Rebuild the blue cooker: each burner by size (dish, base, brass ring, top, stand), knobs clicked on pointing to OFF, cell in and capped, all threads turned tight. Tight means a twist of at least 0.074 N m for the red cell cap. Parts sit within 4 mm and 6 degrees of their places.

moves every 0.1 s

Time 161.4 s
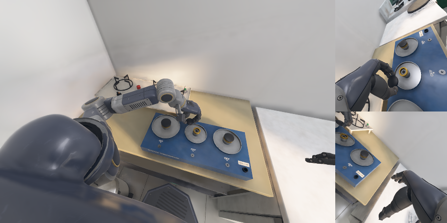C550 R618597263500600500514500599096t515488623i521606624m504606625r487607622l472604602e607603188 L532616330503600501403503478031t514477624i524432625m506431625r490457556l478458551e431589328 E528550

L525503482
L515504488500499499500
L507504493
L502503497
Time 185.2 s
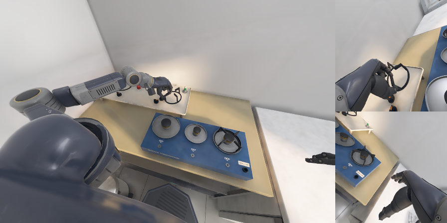C550 R618596263500600500514500599096t515488623i521606624m504606625r487607622l472604602e608603188 L502607368523596515420527447016t515474624i516432625m506455563r490457556l478458551e401565310 E528550

L526500451502502497500e499500498
L527499452502502497500e501509501
L527500451501502496500e506517504
L527500451501502496500
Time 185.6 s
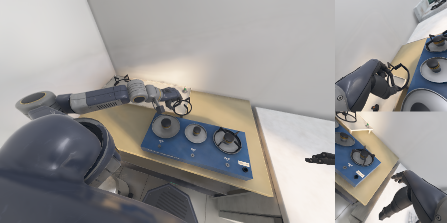C550 R618597263500600500514500599096t515488623i521606624m504606625r487607622l472604602e608603188 L514607347528595517420533450016t515474624i516432625m506455563r490457556l478458551e401569310 E528550

L526500452502502497500
L526500452502502497500t503483495i502517495
L525503453502502497500
L523508457502502497500
